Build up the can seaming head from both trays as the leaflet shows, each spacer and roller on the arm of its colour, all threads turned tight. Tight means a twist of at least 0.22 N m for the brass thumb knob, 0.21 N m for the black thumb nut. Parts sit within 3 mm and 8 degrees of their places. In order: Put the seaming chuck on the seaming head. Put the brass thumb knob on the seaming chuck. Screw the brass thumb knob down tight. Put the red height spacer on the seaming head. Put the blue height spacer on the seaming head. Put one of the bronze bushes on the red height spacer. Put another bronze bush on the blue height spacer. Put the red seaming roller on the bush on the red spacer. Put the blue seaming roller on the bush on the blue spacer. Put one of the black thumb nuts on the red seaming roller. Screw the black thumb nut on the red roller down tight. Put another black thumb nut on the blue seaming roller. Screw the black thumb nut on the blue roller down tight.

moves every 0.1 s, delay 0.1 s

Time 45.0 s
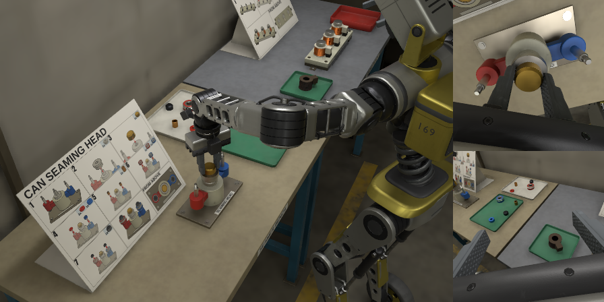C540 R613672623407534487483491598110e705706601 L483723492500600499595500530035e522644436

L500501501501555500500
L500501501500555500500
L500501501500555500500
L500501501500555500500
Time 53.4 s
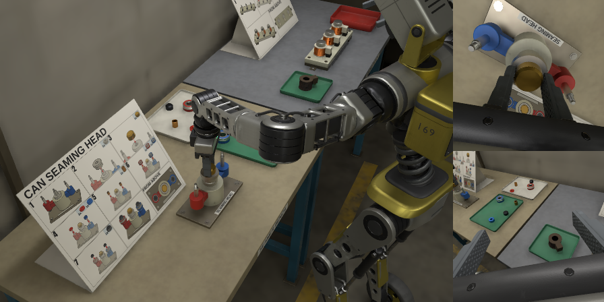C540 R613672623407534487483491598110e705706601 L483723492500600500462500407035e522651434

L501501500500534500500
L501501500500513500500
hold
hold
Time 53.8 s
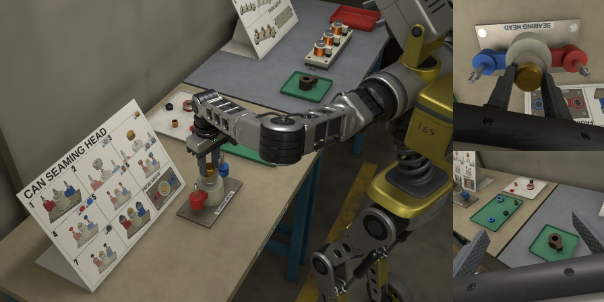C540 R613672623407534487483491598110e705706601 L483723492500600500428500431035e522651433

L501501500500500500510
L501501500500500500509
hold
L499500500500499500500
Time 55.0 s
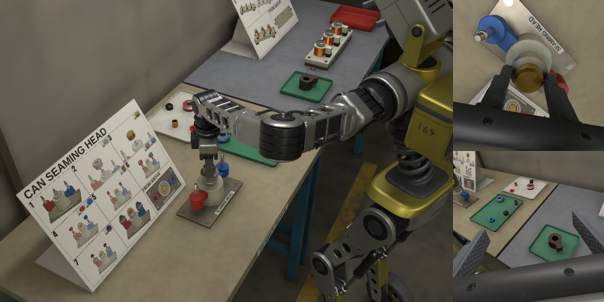C540 R613672623407534487483491598110e705706602 L483723492500600500524500403044e522649434

L499500500500445500500
L499500500500445500500
L500500500500446500500
L500500500500446500500
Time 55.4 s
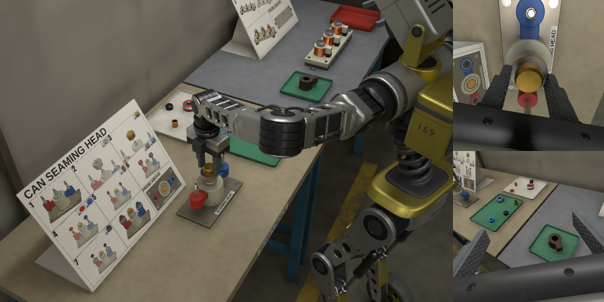C540 R613672623407534487483491598110e705706602 L483723492500600500588500452044e522647435

L500500500500445500500
L500500500500445500500
L500500500500445501500
L500500500500445501500
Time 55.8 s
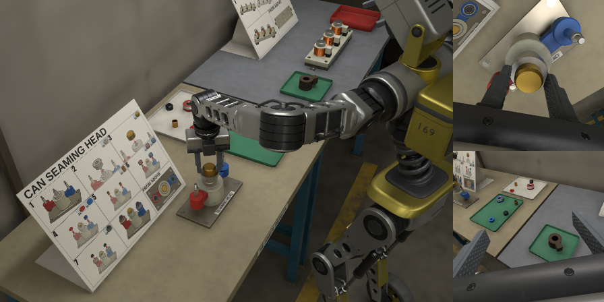C540 R613672623407534487483491598110e705706602 L483723492500600500595500531044e522644436

L500500500500445500500
L500500500501445500500e500495503
L500500500501445500500
L500499500500445500500
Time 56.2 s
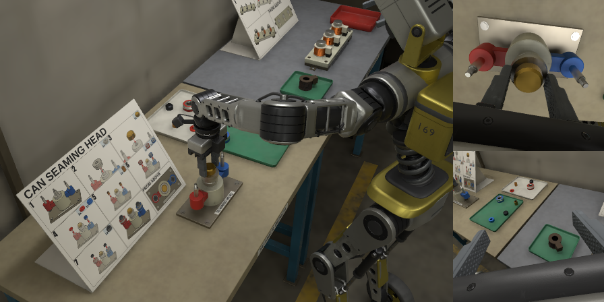C540 R613672624407534487483491598110e705705601 L483723492500600500541500591044e523641438

L500499500500445500500
L500500500500446500500
L500500500500446500500
L500500500500445500500
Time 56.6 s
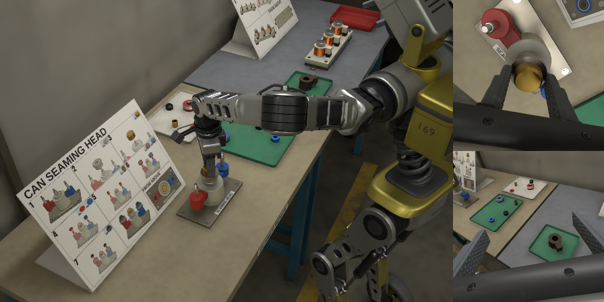C540 R613672623407534487483491598110e705706601 L483723492500600500461500592044e523636441

L500500500500445500500
L500500500500445500500
L500500500501445500500
L500500500501445500500
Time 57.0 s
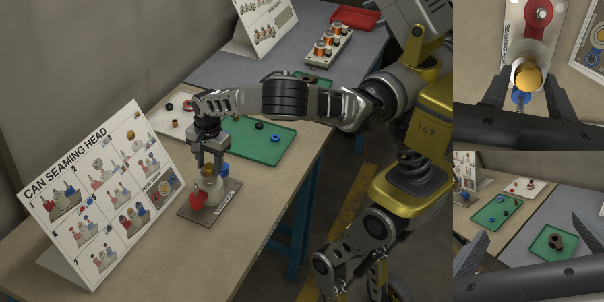C540 R613672623407534487483491598110e705706601 L483723492500600500406500533044e524630445

L500500500500448500500
L499499500500466500500
L500499500500487500500
hold
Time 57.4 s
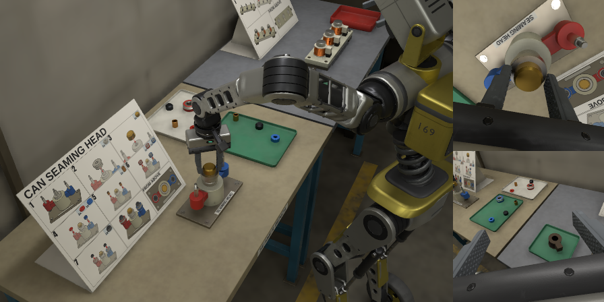C540 R613672624407534487483491598110e705706601 L483723492500600500404499473044e524626450

L500501500500500499460
L500500500500501500460
L500500500500501500463
hold
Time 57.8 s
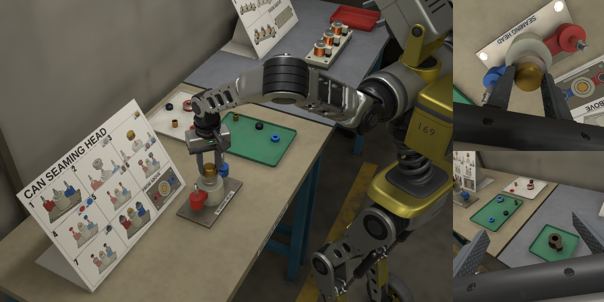C540 R613672623407534487483491598110e705706601 L483723492500600500404500473035e524626450

L499500500500502500500
L500500500500519500500
L500500500500539500500
L500500500500549500500
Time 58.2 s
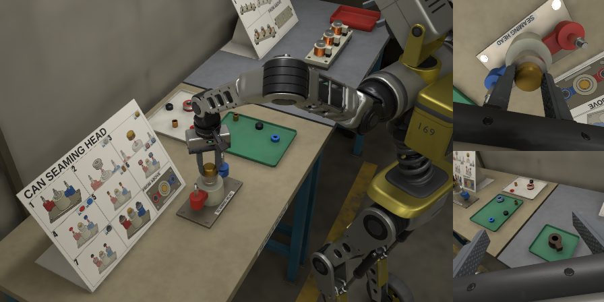C540 R613672624407534487483491598110e705706601 L483723492500600500400500493035e524628447

L500500500500551500500
L499500500500551500500
L499501500500551500500
L499501500500551500500
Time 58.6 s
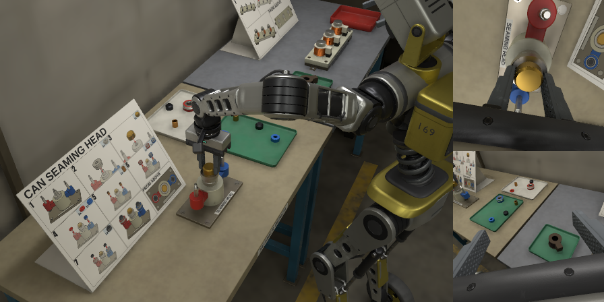C540 R613672623407534487483491598110e705706601 L483723492500600500423500564035e523634442

L499501500500551500500
L499501500500551500500
L499501500500551500500
L499501500500551500500
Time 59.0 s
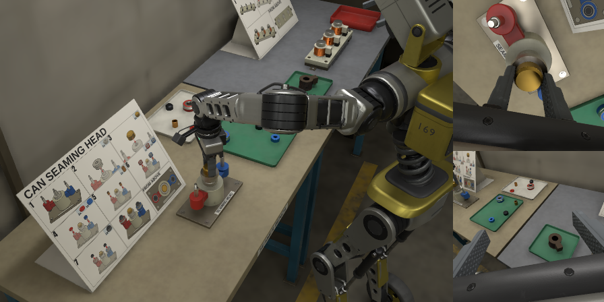C540 R613672623407534487483491598110e705706601 L483723492500600500489500599035e523639439

L499501500500551500500
L499501501500551500500
L499501501500551500500
L499501501500551501500
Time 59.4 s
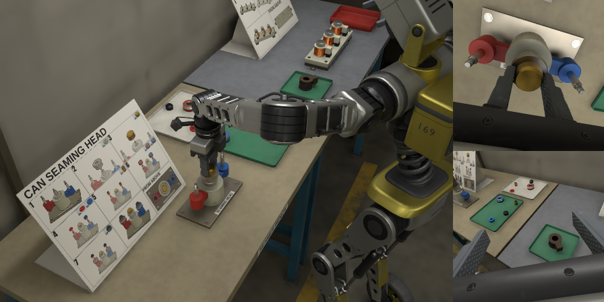C540 R613672623407534487483491598110e705706601 L483723491501600500561500579035e522643437

L500501501500551501500
L500501501500551500500
L500501501501550499500
L500501500501536499500
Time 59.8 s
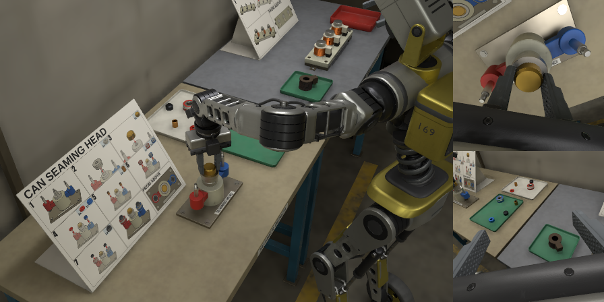C540 R613672624407534487483491598110e705706601 L483723492499600499599501516036e522646435

L500500500500520500500
L500500500500509500500
L500500500500505500500
L500500500500503500500
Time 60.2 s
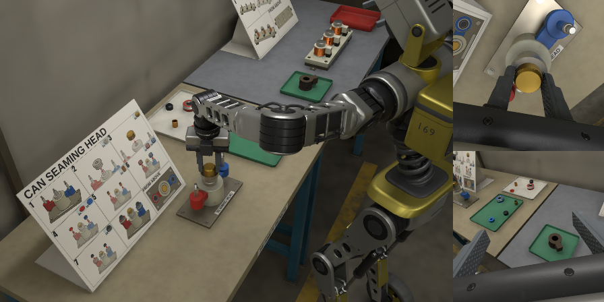C540 R613672623407534487483491598110e705706601 L483723492500600500599500490035e522646435

hold
hold
L500500500500502500510
hold
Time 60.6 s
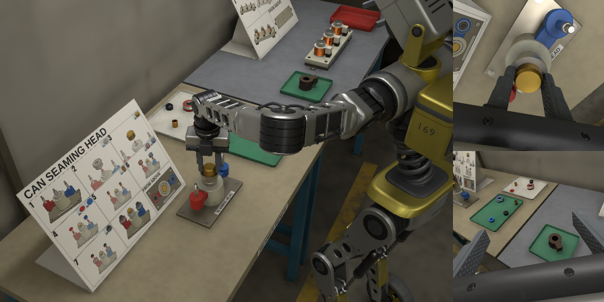C540 R613672623407534487483491598110e705706601 L483723492500600500599500488045e522646435

hold
hold
L500499500
L500496500
L500491500
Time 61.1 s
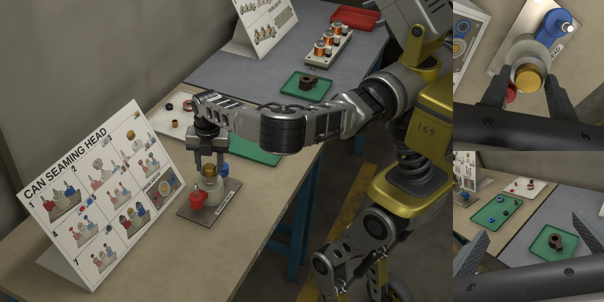C540 R613672623407534487483491598110e705706601 L483723492500600500599500487045e522646435

L500486501
L499485509501498500500
L496490523503496500500
L494498534505493499500
